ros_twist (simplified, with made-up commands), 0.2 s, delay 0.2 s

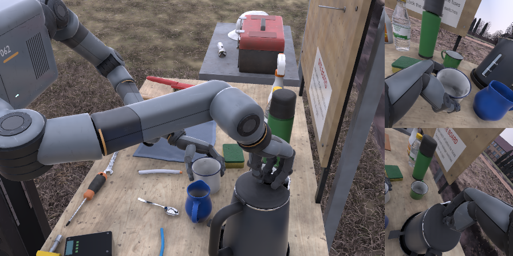R 737 -160 238, -2 -3 -100, 78 63 -4, 5, tips 16 36 123, 24 52 124, 6 61 125, -13 50 121. L 583 40 50, 33 -76 -57, -92 -40 0, 74, tips 16 -3 123, 28 -93 125, 6 -95 124, -17 -92 121. Camera 685 -755 761, -14 81 -56, 99 17 -1

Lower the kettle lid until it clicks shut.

right_twist: {linear: {x: 0.004, y: 0.000, z: 0.005}, angular: {x: 0.00, y: 0.00, z: 0.00}}
right_gripper: {position: 0.005}
right_thumb: {thumb_x: -0.012, thumb_y: -0.095, thumb_z: 0.035}
right_index: {index_x: 0.003, index_y: 0.053, index_z: 0.023}
right_middle: {middle_x: 0.000, middle_y: 0.041, middle_z: 0.013}
right_ring: {ring_x: 0.000, ring_y: 0.008, ring_z: 0.000}
left_twist: {linear: {x: -0.001, y: 0.000, z: -0.005}, angular: {x: 0.00, y: 0.00, z: 0.00}}
left_gripper: {position: 0.074}
left_thumb: {thumb_x: -0.011, thumb_y: 0.117, thumb_z: 0.010}
left_index: {index_x: 0.003, index_y: -0.064, index_z: -0.001}
left_middle: {middle_x: 0.000, middle_y: -0.042, middle_z: 0.000}
left_ring: {ring_x: 0.000, ring_y: -0.019, ring_z: 0.000}
